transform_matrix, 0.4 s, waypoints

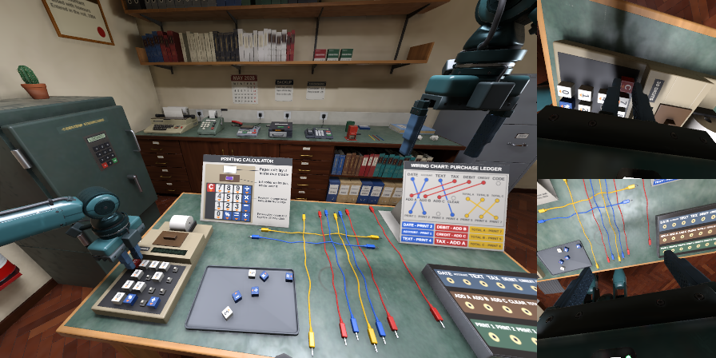R 461 -296 1198, 0 0 -100, 0 -100 0, 110. L 412 411 864, 1 0 -100, 100 -4 1, 19. Base. Camera 118 5 1321, 86 6 -51, 7 -100 0
right matrix: 1.000 -0.001 0.002 0.461 -0.001 -1.000 0.002 -0.296 0.002 -0.002 -1.000 1.198; gripper: 0.110
left matrix: 0.038 0.999 0.006 0.412 0.999 -0.038 0.003 0.411 0.003 0.006 -1.000 0.864; gripper: 0.019
base: 0.000 0.000 0.000

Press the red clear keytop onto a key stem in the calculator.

right matrix: 1.000 -0.001 0.001 0.462 -0.001 -1.000 0.001 -0.295 0.001 -0.001 -1.000 1.197
left matrix: 0.038 0.999 0.005 0.412 0.999 -0.038 -0.006 0.411 -0.006 0.006 -1.000 0.862; gripper: 0.029
